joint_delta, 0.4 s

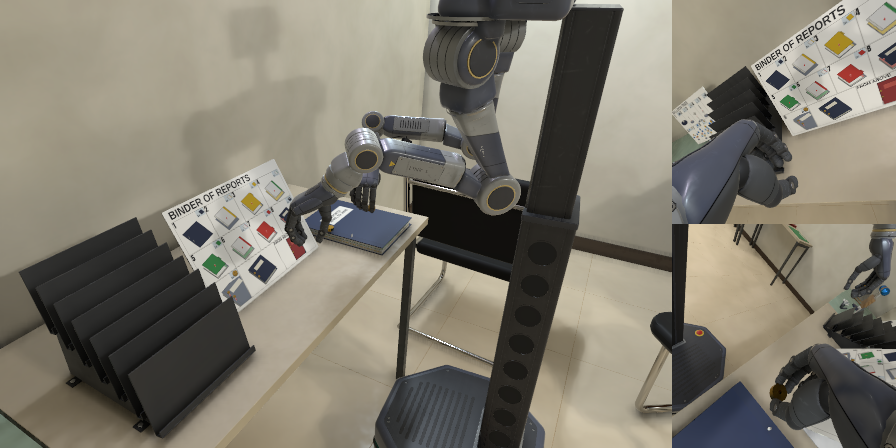R joints 50 13 -65 86 49 -90 -87, 354 -77 149, 0 0 -100, -23 97 0, 16, tips 16 31 125, 22 64 126, 4 60 125, -13 57 122, -28 59 109. L joints 55 -20 -21 125 6 -72 -22, 343 301 241, 0 0 -100, -97 -26 0, 20, tips 15 -29 124, 21 -64 126, 4 -64 125, -12 -65 122, -28 -67 109. Torso joints 760. Base. Camera -96 1077 739, 39 -80 -47, -90 -44 -1

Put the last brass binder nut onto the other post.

R484515505478513516497485t502510497i499493498m500498499 L500501499499499500501499t500500500i500500500m500500500l500500500 B500500500
